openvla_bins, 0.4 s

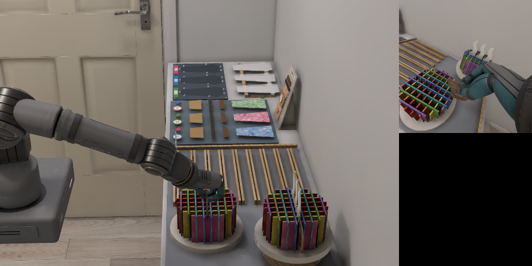R 19 142 1457, -2 57 82, 100 -2 3, 0, tips 12 32 104, 17 43 104, 3 43 103. Base. Camera 1811, 0 -87 -49

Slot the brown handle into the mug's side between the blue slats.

128 129 126 128 128 128 0 128 128 128 128 128 128 128 128 128 128 128 128
